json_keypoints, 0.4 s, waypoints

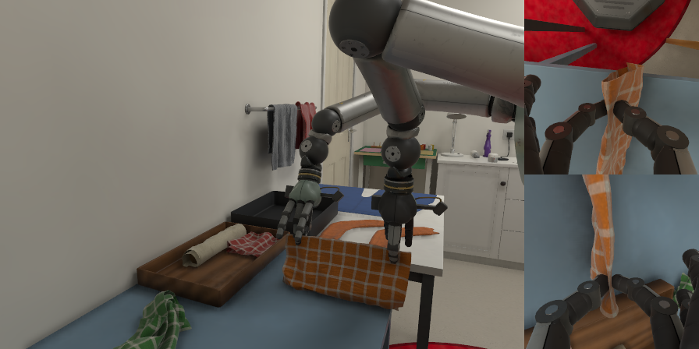R 583 50 117, -1 44 -90, 0 90 44, 0, tips 0 -10 145, 23 78 145, 0 6 147, -23 78 145. L 358 52 119, 0 -7 -100, -1 100 -7, 0, tips 0 10 145, 23 -78 145, 0 -7 147, -23 -89 140. Camera 283 869 448, 43 -88 -19, -90 -44 0
{"right": {"points": [584.2, -2.7, 225.4, 583.4, 40.6, 113.0, 583.5, 58.6, 121.7], "thumb": [0.0, -9.9, 145.4], "index": [23.0, 77.9, 145.0], "middle": [0.0, 6.2, 146.9], "ring": [-23.0, 78.0, 145.2]}, "left": {"points": [357.7, 61.1, 239.1, 357.5, 62.2, 118.7, 357.6, 42.2, 120.2], "thumb": [0.0, 10.4, 145.2], "index": [23.0, -77.8, 145.0], "middle": [0.0, -6.7, 147.2], "ring": [-23.0, -88.6, 140.3]}}

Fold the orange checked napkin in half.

{"right": {"points": [584.2, -50.9, 193.7, 584.0, 0.8, 85.0, 584.0, 18.3, 95.2], "thumb": [0.0, 2.2, 140.2], "index": [23.0, 78.0, 145.6], "middle": [0.0, -11.7, 138.0]}, "left": {"points": [358.1, 23.9, 212.5, 358.3, 23.2, 92.1, 358.4, 2.9, 94.0], "thumb": [0.0, -1.5, 140.2], "index": [23.0, -78.6, 144.8], "middle": [0.0, 11.7, 138.5], "ring": [-23.0, -89.5, 139.9]}}
